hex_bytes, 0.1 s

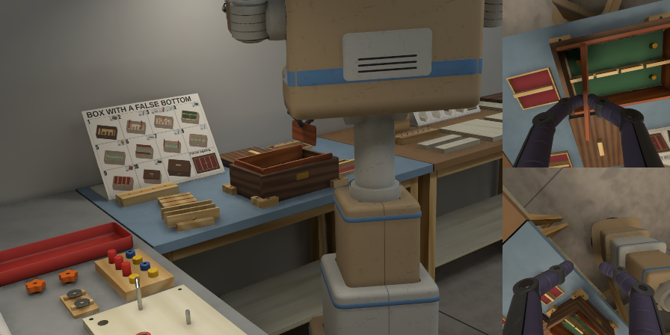R 504 309 1687, 0 100 0, -13 0 -99, 34, tips 0 -25 146, 0 25 147. L 138 369 1784, -1 100 -1, -91 -1 -41, 0, tips 0 7 145, 0 -8 146. Base. Camera 1381, -2 27 96, 100 7 0

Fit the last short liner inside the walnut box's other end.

8067FF801800800800BA88008008008008008008077D5869800800800FFF800800800800800800800800800
